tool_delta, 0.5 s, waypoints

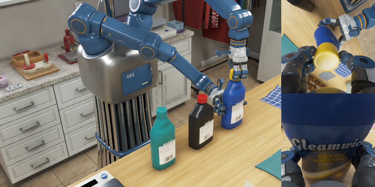R 349 773 1211, 47 12 -87, -88 0 -47, 95, tips 0 -59 116, 15 58 118, -15 59 118. L 352 606 1208, 0 100 -1, -9 1 100, 40, tips 0 31 115, 15 -32 117, -16 -31 117. Camera 1765, -3 49 87, 100 7 0

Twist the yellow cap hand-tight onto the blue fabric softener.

R500500500500500500485t500519502i501481500m499481501 L498498503500501625485t500484494i496515495m507515494
